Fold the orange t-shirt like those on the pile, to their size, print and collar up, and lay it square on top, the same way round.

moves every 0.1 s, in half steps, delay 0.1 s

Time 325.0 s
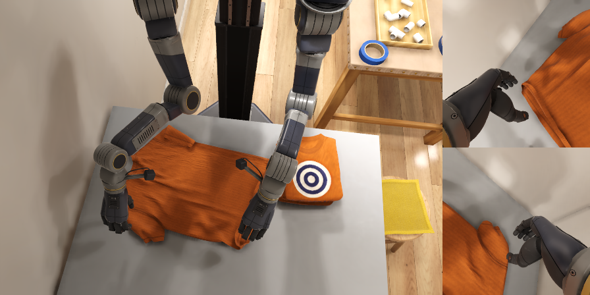C568 R425753296500600500493500400045t515517624i521577625m504577625r488578622l473580609e465723384 L518751293500600499550501586068t515494624i521410626m504413625r488413622l472416609e560729381

R507508488500480500500 L487506485500510500500t500489500i500510500m500506500r500510500l500504500
R507510484500478500500 L483510481500512500500t500496500i500505500m500505500r500505500
R509510484500476500500 L483512481500514500500t500497500i500505500m500504500r500503500
R509512486500474500500 L483512483500516502500t500496500m500502500l500501500
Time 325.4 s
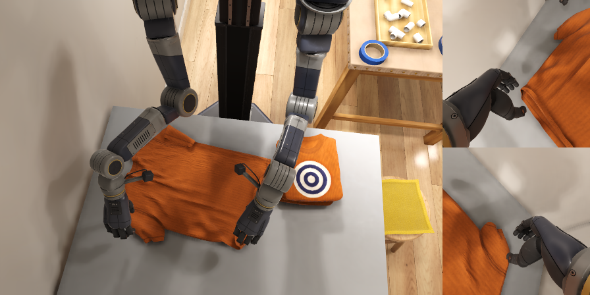C568 R427756293500600501510501401045t515517624i521577625m504577625r488578622l473580609e463722380 L514753289501600500558500581050t515486624i521420625m504421625r488422622l472420609e560727376

R507514486498472500500 L485514483500518502500t501481497i500510499m500505499
R504516490498470500500 L487516485500518500500t500494500i500503500m500502500
R504516492500468500500 L489516487500516500500t500504500i500499500m499500500
R504516494500470500500 L490516490498516500500m500498500
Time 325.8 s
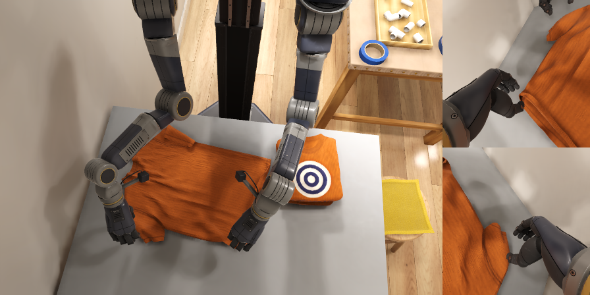C568 R428760290500600500533500406045t515517624i521577625m504577625r488578622l473580609e459719376 L511757285500600500569500573037t515477624i521425625m504424625r488422622l472420609e560725371

R504516496498470498500 L492520492498518500500
R504518498498470498500 L494520492500518502500
R502518498500472500500 L496520494500516502500
R502520498500474500500 L496522496500514500500
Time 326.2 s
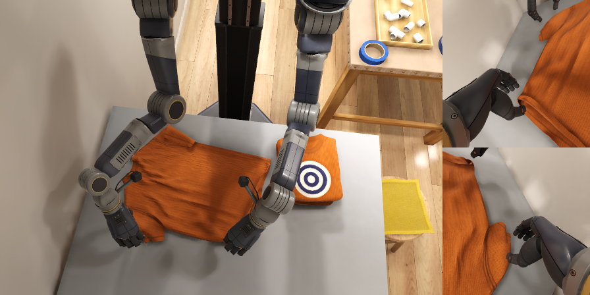C568 R429764288500600500554500416045t515517624i521577625m504577625r488578622l473580609e454716372 L509762283500600500578501563045t515483624i521423625m504423625r488422622l472420609e560723368

R502520500500474500500 L496524498500514500500
R502518500500476500500 L498522498500514500500
R502514500500480500500 L500520498500512500500
R502512502500484500500 L500516500500510500500
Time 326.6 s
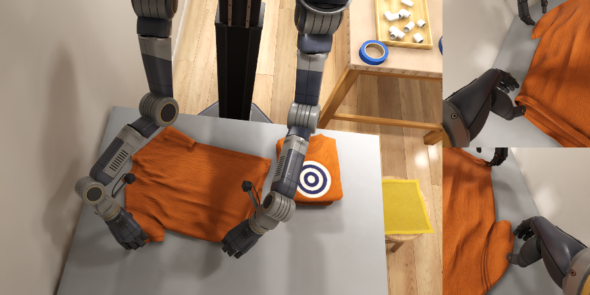C568 R429769288500600500568500427045t515517624i521577625m504577625r488578622l473580609e449713369 L509767282500600500584500554045t515483624i521423625m504423625r488422622l472420609e560721366

R500508502498488500500 L500512502498508500500
R500506504498492500500 L500506502
R500502504500494500500 L500504504500502500500
R502500502
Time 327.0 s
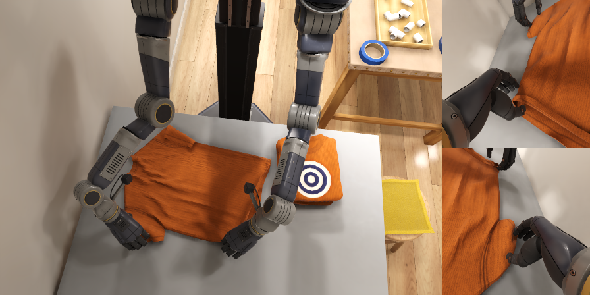C568 R429770288500600500574500432045t515517624i521577625m504577625r488578622l473580609e447712368 L509769282500600499586500551045t515483624i521423625m504423625r488422622l472420609e559721365

hold
hold
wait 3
R502496502 L502498502
hold
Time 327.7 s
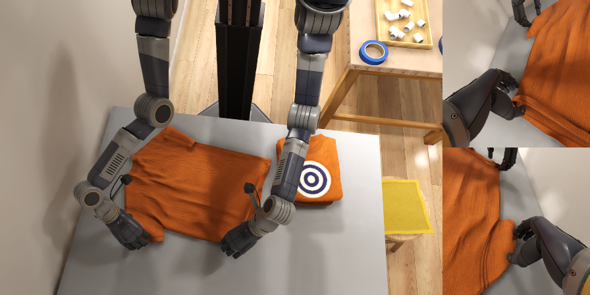C568 R429770288500600500574500433045t515517624i521577625m504577625r488578622l473580609e447712367 L509769282500600500586500551045t515483624i521423625m504423625r488422622l472420609e559721365

hold
hold
R502500502 L502502504500502500500
R502504504 L502506504500506500500
R502508504 L502508506500510500500
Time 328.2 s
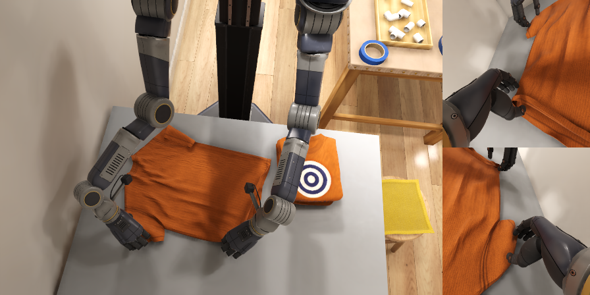C568 R429771288500600500574500433045t515517624i521577625m504577625r488578622l473580609e447712368 L509770282500600500587500549045t515483624i521423625m504423625r488422622l472420609e560721365

R502510504 L504510506500512500500
R504510506 L504514506500514500500
R504508506 L504516506500516500500
R502506506 L504514506500514500500
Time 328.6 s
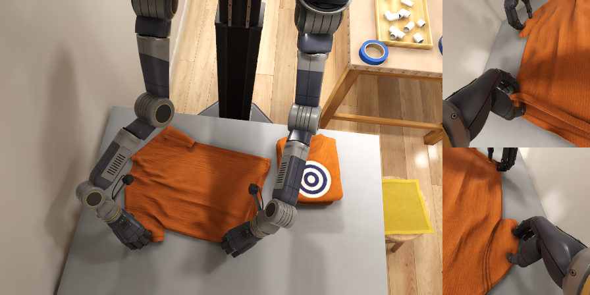C568 R430773289500600500574500433045t515517624i521577625m504577625r488578622l473580609e447713368 L509773283500600500592500539045t515483624i521423625m504423625r488422622l472420609e560720363

R502506504 L502510506500510502500
R502506504 L502508506500506500500
hold
R502506504
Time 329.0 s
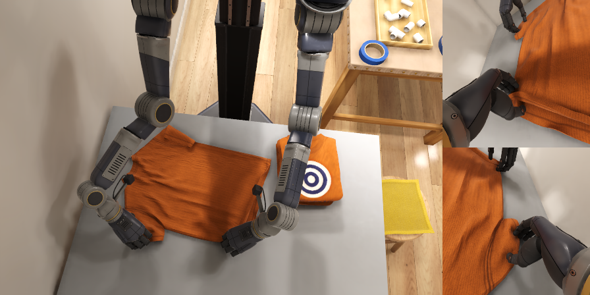C568 R430774289500600499574499432045t515517624i521577625m504577625r488578622l473580609e447713368 L510774283499600499594501535046t515483624i520423625m504423625r488422622l472420609e560719363

Li501500501
R502504504
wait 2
Li501500500
Rt501499500
L502506506
hold
Rm499501500
R502506504i500501500
hold
R502504504 L502508504
hold
Rm501500500 Li500501500
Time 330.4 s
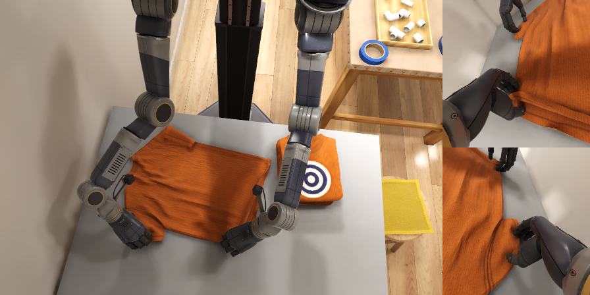C568 R430774289500600499574499432046t515516624i521577625m504577625r488578622l473580609e447713368 L510774283499600499594501534046t515483624i521423625m504423625r488422622l472420609e560719362

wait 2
Rt500505500i500496500m500496500r500495500l500496500 Lt500495500i500505500m500504500r500505500l500505500
hold
Ri500495500m500495500r500495500l500496500 L502506504m500504500r500506500l500505500
Rt500504500i500495500m500495500r500495500l500496500 Lt500497500i500505500m500504500r500506500l500505500
R502506504t500504500r500495500l500496500 Lt500497500i500505500m500504500r500506500l500505500
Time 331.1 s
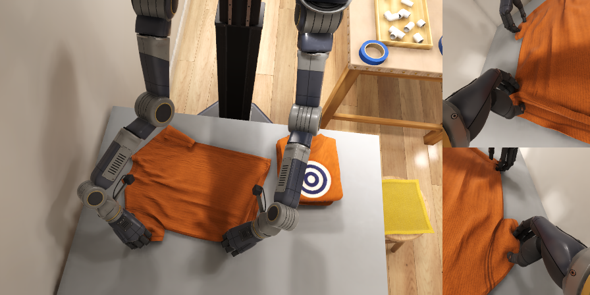C568 R430774289500600500574499432038t515519624i521573625m504573625r488572622l472575609e447713368 L509774283499600499594501534038t515479624i521425625m504427625r488428622l472426609e560719362

Rt500504500i500495500m500496500r500495500l500496500 L502508504t500497500i500505500m500504500r500506500l500505500
Rt500505500i500495500m500496500r500495500l500495500 Lt500497500i500505500m500504500r500506500l500505500
Rt500505500m500496500r500495500l500495500 Lt500496500i500505500m500504500r500506500l500505500
R502504502t500505500i500495500m500496500r500495500l500495500 Li500506500m500504500r500506500l500505500
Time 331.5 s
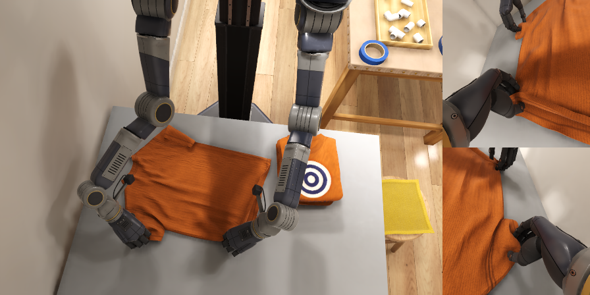C568 R430774289500600499574499432030t515522625i521568625m504567625r488566622l472570609e447713368 L509774283499600499594501534030t515476624i521429626m504432625r488436622l472432609e559719362

Rt500506500i500495500m500496500r500494500l500495500 L504508504t500496500i500506499m500504500r500506499l501506500
Rt500506500i500495500m500496500r500494500l500494500 Lt500496500i500506499m500504500r500506499l501506500
Rt500506500i500495500m500496500r500494500l500494500 Lt500496500i500506500m500504500r500506500l500506500
Rt501506500i500495500m500496500r500494500l500494500 Lt500496500i500504500m500504500l500505500
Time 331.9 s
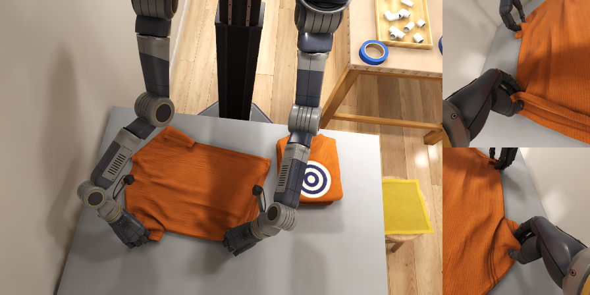C568 R430774289500600500574500432020t514528625i521563625m504562625r488559622l472563609e447713368 L509774283499600499594501534021t515471624i521433625m504437625r488443621l473439609e560719362

Rt501506500i500494500m500496501r500494500l500494500 Lt500496500i500505500m500504500r500505500l500505500
R502506504t500507500i500494500m500496501r500494500l500494500 Lt499496500i500506500m500504500r500505500l500506500
Rt500507500i500494500m500495500r500494500l501494500 Lt499495500m500504500r500505500l500506500
Rt500507499i500493499m500494499r500495500l501494500 Lt500495500i500501499m500504500r500504500l500506500
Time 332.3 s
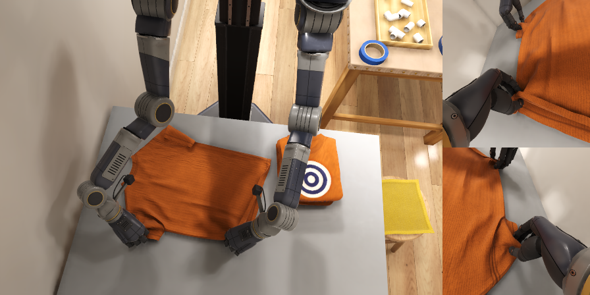C568 R430774289500600499574499432009t515534625i521557626m504557626r487551622l472555610e447713368 L509774283499600499594501534012t515467624i521437626m504442625r488449622l472446610e560719362

R500506504t500508499i500492499m500494499l500495500 L504508504t500495500m500504500
Ri500492498m500494499 Lt500495500m500504500
Rt500503499i500497499m500494500 Lt500495500i500499500m500504500
Rm500493499 Lt500494500i500499501m500505500
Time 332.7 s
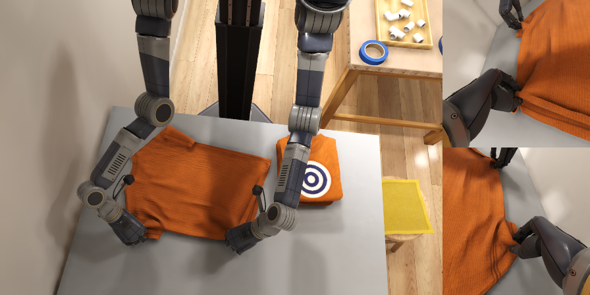C568 R430774289500600499574499432003t515535626i522553626m504554626r487547622l472550610e447713368 L510774283499600499594501534005t515461625i521437625m504446625r488453622l472451610e560719362

Rt500508498i499495499m500498499 Lt500494500m500505500
R500506506t502526491i498486495m501495496 L502508504t500493499m500506499
Rt505541480i498478490m501490494 Lt501488496i499505499m500504498r500496500l500495500
Rt507549471i498472486m501486492 L502508504t503471486i499514495m500509495l500496500
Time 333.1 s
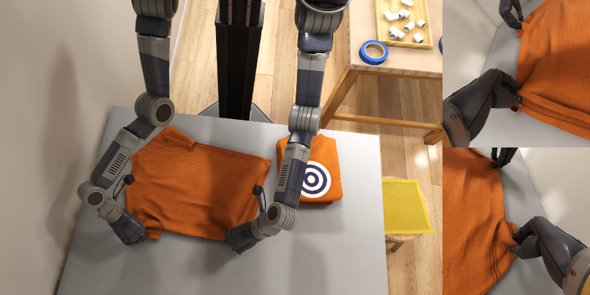C568 R430774289500600499574499432002t515536625i520553626m504553626r487547622l472549610e447713368 L509774283499600499594501534002t516459626i521437626m504448627r488453622l472451609e560719362

Lt505458475i499522491m501513492r500497500
Lt505459473i499521491m502514492
Rt507548471i498472485
L502506504
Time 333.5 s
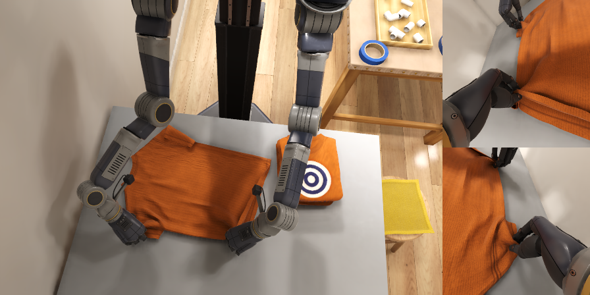C568 R430774289500600499574499432001t515537625i521553626m506553626r487547622l472549610e447713368 L509774283499600499594501534000t517453624i521439625m502452624r488449622l472447609e560719362

hold
hold
R502506504 L502508502
hold
hold
R502508504 L502506502
hold
R502506504
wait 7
R502508504
hold
R502506504
hold
hold
hold
R502504502 L502504502
R500500500502502500500 L502502500500498500500
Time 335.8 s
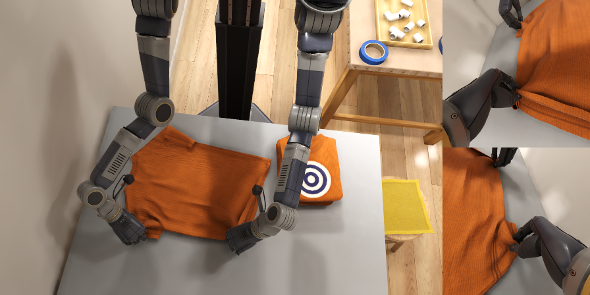C568 R430774289500600499574499432001t515537625i521553626m507553626r487547622l472549610e447713368 L509774283499600499594501534000t517453624i520439625m502452624r488449622l472447609e560719362

R498496500502504500500 L504498498
R498492498500506500500 L504494498500496498500
R498490496500506500500 L502490496500496498500
R496488494500506500500 L502488496500496500500
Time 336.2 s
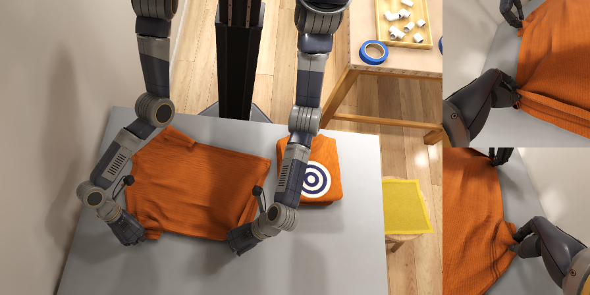C568 R429773288501600500571500430001t515537625i521553626m507553626r487547622l472549610e448713368 L510773282500600500593500536000t517453624i520439625m502452624r488449622l472447609e560719362

R496488494500506500500 L502488494
R496492492500508502500 L504490492500496500500
R496494490500508502500 L502492492
R496494490500508500500 L502494492500498500500
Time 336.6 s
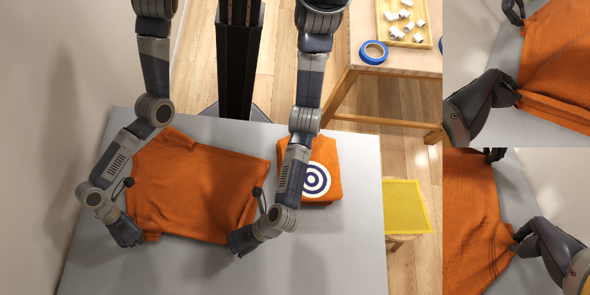C568 R428771286500600501567500426001t515537625i521553626m507553626r487547622l472549610e448712367 L510771280500600500592500539000t517453624i520439625m502452624r488449622l472447609e560718361

R494494490500506500500 L502496490500496500500
R495496488500506500500 L502496490
R497498488500506500500 L502496490500498498500
R498496490498506500500 L502498492500498498500
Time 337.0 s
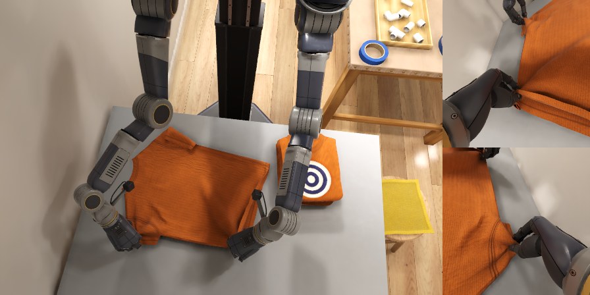C568 R427771283500600501563500423001t515537625i521553626m507553626r487547622l472549610e446710366 L511771278500600500591500541000t517453624i520439625m502452624r488449622l472447609e559716359

R498496494 L502498494500498500500
R498498498500502502500 L502498496
R498498498500502502500 L502498498
R500500500500502500500
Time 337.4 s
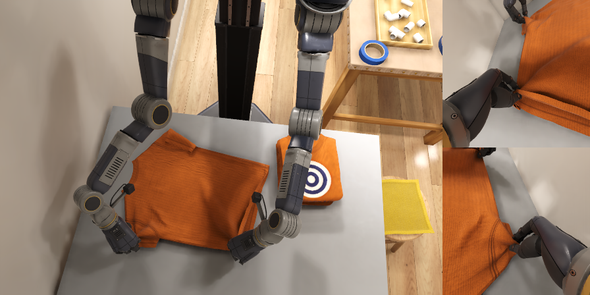C568 R426770281500600500561500421001t515537625i521553626m507553626r487547622l472549610e446709365 L511770276500600500591499541000t517453623i520439625m502452624r488449622l472447609e559715358

hold
hold
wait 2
R502496504
R502494504
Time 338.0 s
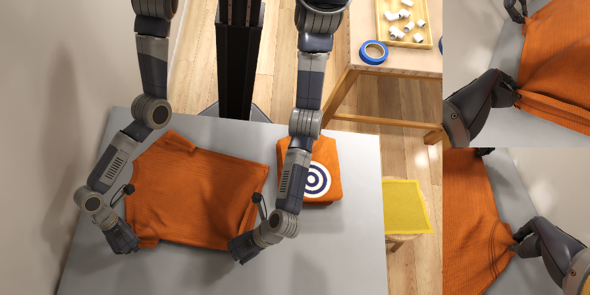C568 R426770281500600500561500421001t515537625i521553626m507553626r487547622l472549610e446709365 L511770276500600500591500541000t517453623i520439625m502452624r488449622l472447609e559715358

R502492504 L502496504
R502490506
R502488508 L502494504
R504486508500502500500 L502494504498498500500
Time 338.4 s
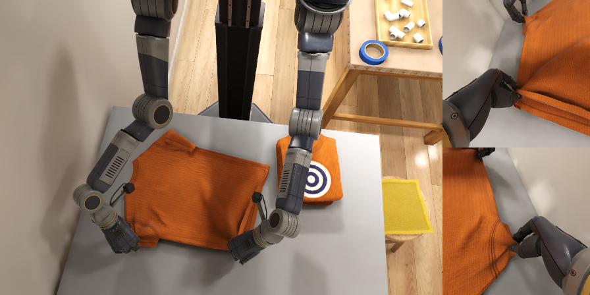C568 R427769282500600500561500421001t515537625i521553626m507553626r487547622l472549610e447710366 L511770277500600500591500541000t517453623i520439625m502452624r488449622l472447609e559716358

R504482508498502500500 L502494504
R503480512 L502494506498500500500
R503480514496502502500 L502492506496500502500
R505480514 L504492506496500502500
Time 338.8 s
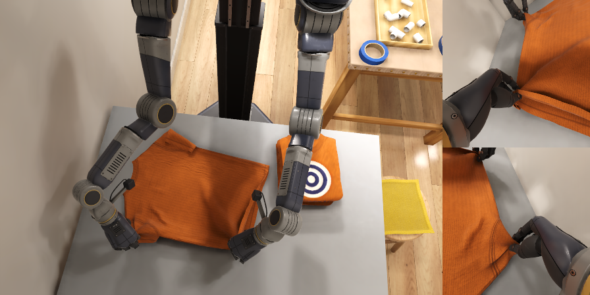C568 R427765284499600498560499420001t515537625i521553626m507553626r487547622l472549610e450713368 L511769277500600498591501542000t517453623i520439625m502452624r488449622l472447609e560717360

R505478518496502502500 L504490508494500502500
R505476520492502502500 L504490510494500502500
R507478524492502502500 L504492510492500502500
R507476526492502502500 L504492510490500502500
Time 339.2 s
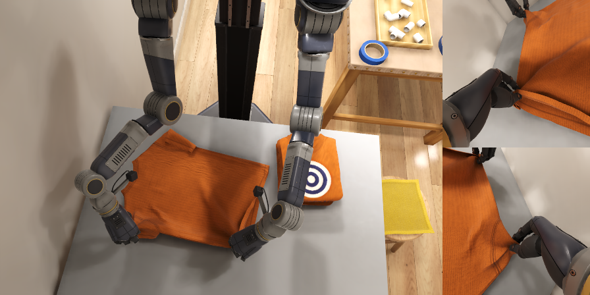C568 R429760288498600493559496419001t515537625i521553626m507553626r487547622l472549610e454717373 L512767279498600493591504542000t517453623i520439625m502452624r488449622l472447609e561720364

R507478528490504504500 L504492510490500504500
R509480530488504503500 L503492512490500504500
R510482534488502501500 L503494514488500503500
R510484536486502503500 L503494514486500503500
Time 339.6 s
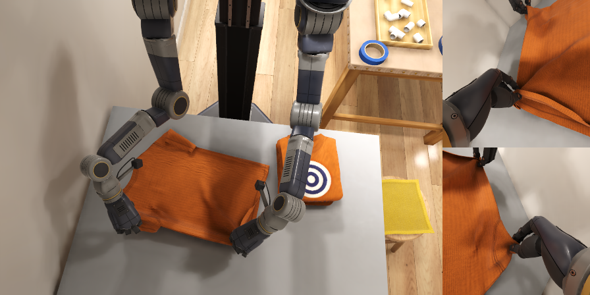C568 R430755294496599484557490418001t515537625i521553626m507553626r487547622l472549610e458723382 L512765281496599485591510541000t517452623i520439625m502452624r488449622l472447609e562724370

R510486538486502503500 L505494514484500503500
R510488538486504503500 L505494514484500505500
R510492540484504503500 L505496516484500505500
R512496541484502503500 L503498516484500503500
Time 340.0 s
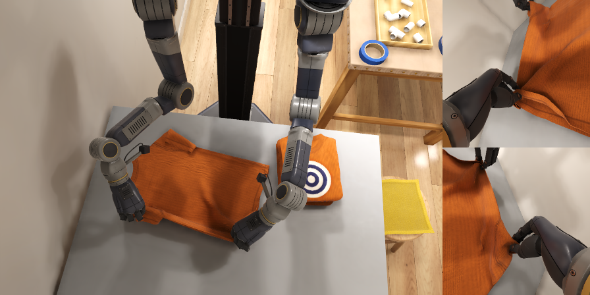C568 R432753302492596473555482419001t515538625i521554626m507554626r487547622l472549610e460729396 L513764283492596473590518540000t517452623i520439625m502452624r488449622l472447609e563728378

R510500540484502503500 L503500516486500503500
R510504540484502503500 L505500516486500505500
R512506541486502503500 L505502514486500505500
R510508540486502501500 L505502514486500503500
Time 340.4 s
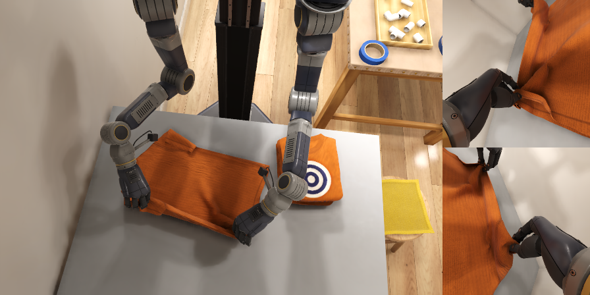C568 R435753310489592462554474420001t515538625i521554627m507554626r487547622l472549610e459733413 L514764286489592462589526537000t517452623i520439625m502452624r488449622l472447609e563730386

R510512538486502501500 L505504514486500503500
R510514536488504501500i497471485 L503504514488500503500
R508516534490504502500 L503506512490500502500
R509518530490502502500 L504504510490500502500
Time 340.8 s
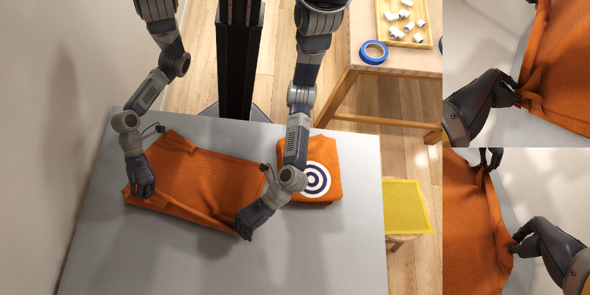C568 R437756318486588454553467422001t515538625i522554627m507554627r487547622l472549610e455732431 L515765288487588453589531534000t517452623i520439625m502452624r488449622l472447609e562732393

R507520528492502502500 L504506510492500504500
R507522526494502500500e476488547 L504506510494500502500
R507522522494502500500e478488539 L504506508496500502500
R505520520 L504506506496500502500
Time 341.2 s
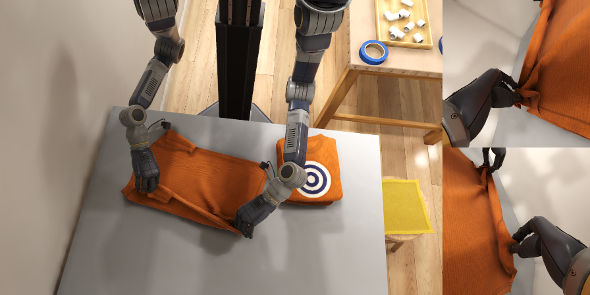C568 R439761323485585449552463423001t515538625i522554627m507554627r487547622l472549610e450730442 L515767290486585449588534532000t517452623i520439625m502452624r488449622l472447609e562733397

R505520518498502500500 L502508508
R505520514498502500500 L502506506
R503518514 L502504504
R501514512 L502504504
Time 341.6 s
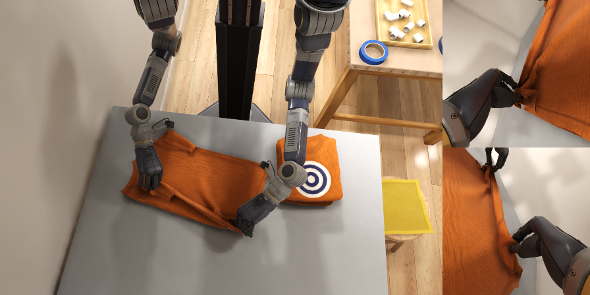C568 R439765326485584448551462423001t515538625i522554627m507554627r487547622l472549610e448728446 L516768291485584448588535532000t517452623i520439625m502452624r488449622l472447609e561733398

R502514510500502498500 L502502504
R504512508 L502502504
R502510506
R502508504 L500502502
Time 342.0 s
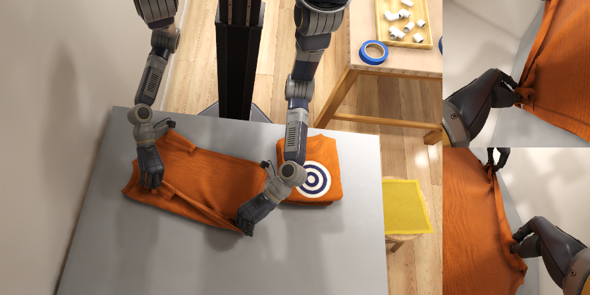C568 R440768327485584448550461422001t515538625i522554627m507554627r487547622l472549610e448727448 L516769291485584448588535532000t517452623i520439625m502452624r488449622l472447609e561733399

R502504504
R500502504 L500500502
L502498502498500500500
hold
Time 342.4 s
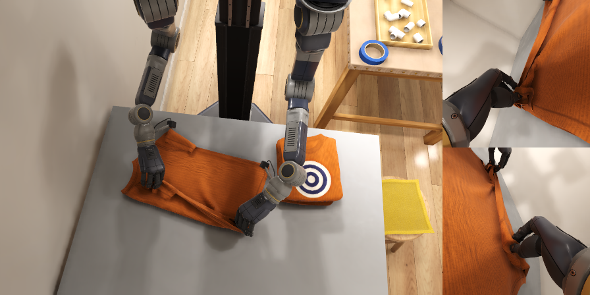C568 R440769328485584448550461422001t515538625i522554627m507554627r487547622l472549610e447727448 L516769291485584448588535532000t517452623i520439625m502452624r488449622l472447609e561733399

hold
hold
L500500502
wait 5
R500498500
R500496500 L500498500
R500492500 L500496500
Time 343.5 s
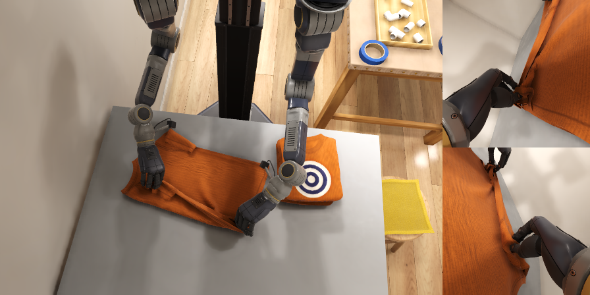C568 R440769328485584449550461422001t515538625i522554627m507554627r487547622l472549610e448727448 L516769291485584448588535532000t517452623i520439625m502452624r488449622l472447609e561733399

R498488498 L500494500
R498484494 L500494498502500500500
R498482492502500498500 L500494498
R497480488 L500492496504500498500
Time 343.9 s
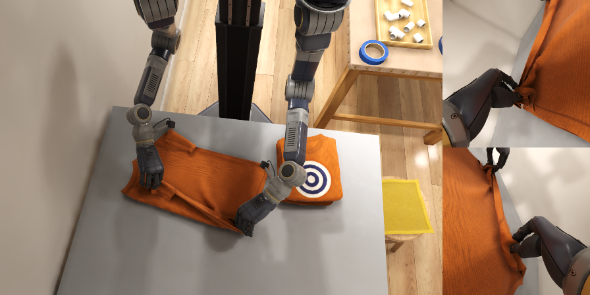C568 R439766326485585449550462422001t515538625i522554627m507554627r487547622l472549610e449728446 L516768291485585449588535532000t517452623i520439625m502452624r488449622l472447609e561733398

R497478486504500498500 L500490496504500498500
R497476482506500498500 L498490494506500498500
R495476480508500498500 L498492492508500498500
R493476476510500498500 L498492490510500496500
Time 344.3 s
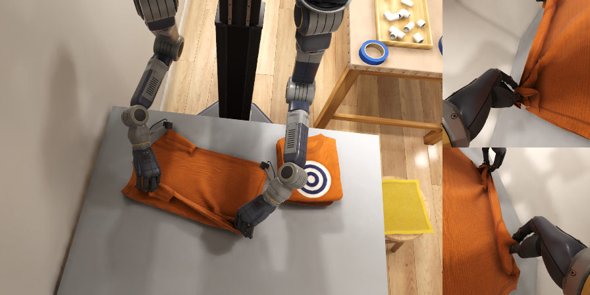C568 R438761322487587453549464420001t515538625i522554627m507554627r487547622l472549610e451731439 L515767289487587453589532534000t517452623i520439625m502452624r488449622l472447609e562732394

R491476470512500497500 L496490490512500497500
R490476466514500497500 L497490488512500497500
R490478464516500497500 L497492488514500497500
R488482459516500495500 L497492486518500495500
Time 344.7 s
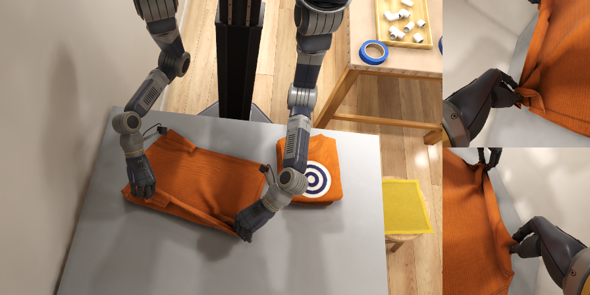C568 R436757315489592463548472417001t515538625i522554627m507554627r487547622l472549610e457733422 L514765287489592462589526537000t517452623i520439625m502452624r488449622l472447609e562731387

R488486455516500495500 L497492484518500495500
R486488453518500495500 L495496484518498495500
R486492453520500495500 L495498484518500495500
R488496451520500495500 L495498482518500495500
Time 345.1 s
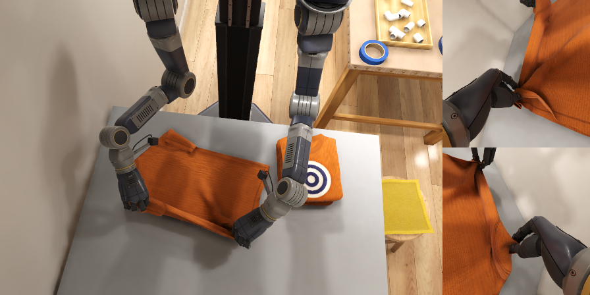C568 R433755304494597476547482414001t515538625i522554627m507554627r487547622l472549610e461730399 L513765283493597476590516540000t517452623i520439625m502452624r488449622l472447609e562727377

R488502451518500495500 L495498482518500495500
R486506453516500497500 L495502484518500495500
R486510457516500497500 L495504484516500495500
R488514459514500497500 L495504486514500497500
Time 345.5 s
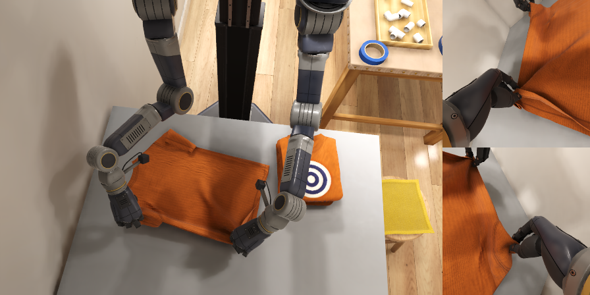C568 R430757294497599490547493412001t515538625i522553627m507554627r487547622l472549610e459723382 L512766279497599490591507541000t517452623i520439625m502452624r488449622l472447609e561721366

R490518462512500497500 L497504488512500497500
R491520468510502498500 L497506488510500496500
R491520472506502498500 L496506490508500498500
R493520474504500498500 L498506492506500498500
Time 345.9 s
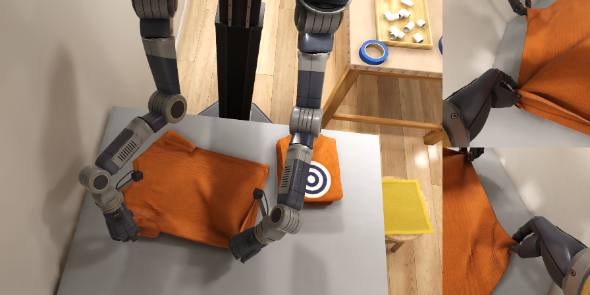C568 R428761286500600498546499411001t515538625i522553626m507554627r487547622l472549610e455717373 L511767276499600498591501542000t517452623i520439625m502452624r488449622l472447609e559716359

R493522478504500500500 L498506494
R495522482 L498508496
R497520486 L500506496500500500500
R498518490 L500504498
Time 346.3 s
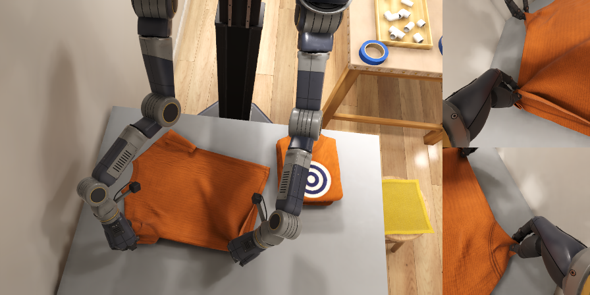C568 R427767282500600501546501411001t515538625i522553626m507554627r487547622l472549610e451713369 L511769275500600500591500542000t517452623i520439625m502452624r488449622l472447609e558714356

R498514492 L500506500
R498512496 L500504500
R500510498 L500502500
R500506498
